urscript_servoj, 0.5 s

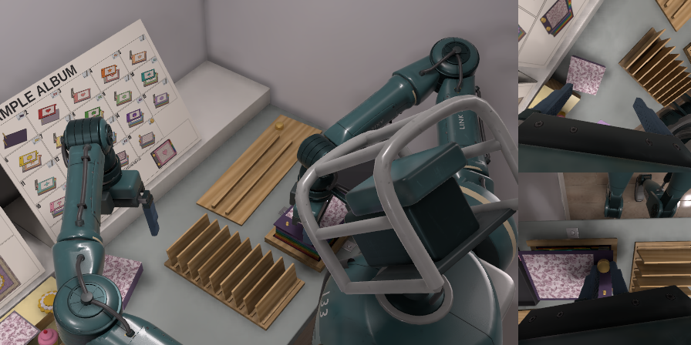R joints 126 53 -122 136 -77 74 60, 311 -190 69, 0 0 -100, -26 97 0, 20. L joints 102 13 -89 58 104 -103 -11, 545 76 154, -13 -3 -99, -84 -53 13, 110. Torso joints 270. Base. Camera -120 503 1037, 45 -55 -70, -77 -63 0
servoj([2.2037, 0.9244, -2.1302, 2.3787, -1.3368, 1.2868, 1.0539]) # right
rq_move(209) # right
servoj([1.7743, 0.2293, -1.5450, 1.0096, 1.8190, -1.8021, -0.1930]) # left
rq_move(1) # left
set_torso([0.270])
set_base([0.000, 0.000, 0.0000])

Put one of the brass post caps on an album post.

servoj([2.2387, 0.9235, -2.1701, 2.3823, -1.3357, 1.2632, 1.4410]) # right
rq_move(220) # right
servoj([1.7738, 0.2290, -1.5451, 1.0086, 1.8188, -1.8020, -0.1938]) # left
set_base([0.000, 0.000, 0.0001])
